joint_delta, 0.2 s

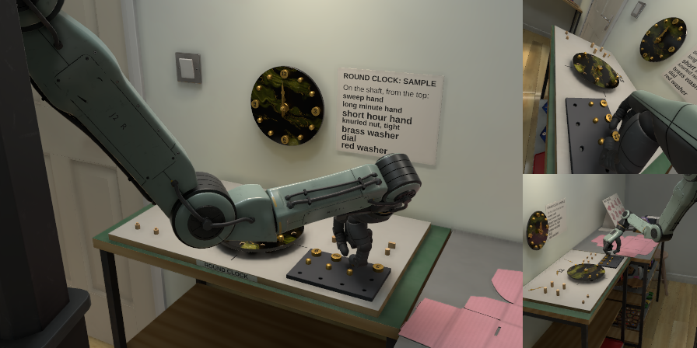R joints 60 25 72 38 -96 -85, 451 -402 910, 1 0 -100, 87 49 1, 7, tips 22 38 129, 24 75 131, 8 53 90, -14 48 80. Torso joints 768. Base. Camera -572 -467 1517, 90 22 -38, 23 -97 -2

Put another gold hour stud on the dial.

R499500497499504498500t500500500i500500500m500500500r500500500 B500500500
